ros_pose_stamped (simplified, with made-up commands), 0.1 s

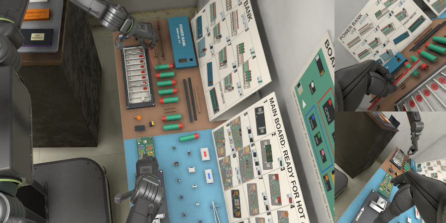R 409 -100 935, 0 0 -100, 9 100 0, 81, tips 13 -10 103, 18 89 104, 3 90 105, -11 90 102, -24 88 86. L 491 366 923, 7 1 -100, -100 1 -7, 0, tips 13 -33 104, 20 -44 105, 5 -43 105, -8 -35 51, -18 -34 46. Base. Camera 417 -417 2140, 7 39 -92, 99 -16 1
right_pose: {position: {x: 0.4086, y: -0.1003, z: 0.9349}, orientation: {x: 0.044, y: 0.999, z: 0.000, w: 0.001}}
right_gripper: {position: 0.0806}
right_thumb: {thumb_x: 0.0125, thumb_y: -0.0104, thumb_z: 0.1033}
right_index: {index_x: 0.0177, index_y: 0.0890, index_z: 0.1043}
right_middle: {middle_x: 0.0033, middle_y: 0.0896, middle_z: 0.1053}
right_ring: {ring_x: -0.0105, ring_y: 0.0899, ring_z: 0.1022}
right_little: {little_x: -0.0236, little_y: 0.0879, little_z: 0.0857}
left_pose: {position: {x: 0.4907, y: 0.3657, z: 0.9233}, orientation: {x: -0.702, y: 0.711, z: -0.019, w: 0.030}}
left_gripper: {position: 0.0000}
left_thumb: {thumb_x: 0.0131, thumb_y: -0.0328, thumb_z: 0.1044}
left_index: {index_x: 0.0196, index_y: -0.0445, index_z: 0.1053}
left_middle: {middle_x: 0.0054, middle_y: -0.0434, middle_z: 0.1054}
left_ring: {ring_x: -0.0082, ring_y: -0.0346, ring_z: 0.0510}
left_little: {little_x: -0.0182, little_y: -0.0338, little_z: 0.0460}
base: {forward: 0.0000, left: 0.0000, turn_left: 0.000}

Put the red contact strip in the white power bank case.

right_pose: {position: {x: 0.4085, y: -0.1006, z: 0.9349}, orientation: {x: 0.044, y: 0.999, z: 0.000, w: 0.001}}
right_index: {index_x: 0.0178, index_y: 0.0890, index_z: 0.1043}
left_pose: {position: {x: 0.4695, y: 0.3111, z: 0.9196}, orientation: {x: -0.705, y: 0.708, z: -0.018, w: 0.034}}
left_thumb: {thumb_x: 0.0132, thumb_y: -0.0373, thumb_z: 0.1029}
left_index: {index_x: 0.0196, index_y: -0.0435, index_z: 0.1053}
left_middle: {middle_x: 0.0046, middle_y: -0.0417, middle_z: 0.1045}
left_ring: {ring_x: -0.0083, ring_y: -0.0346, ring_z: 0.0509}
left_little: {little_x: -0.0179, little_y: -0.0338, little_z: 0.0459}
base: {forward: 0.0001, left: 0.0002, turn_left: 0.000}
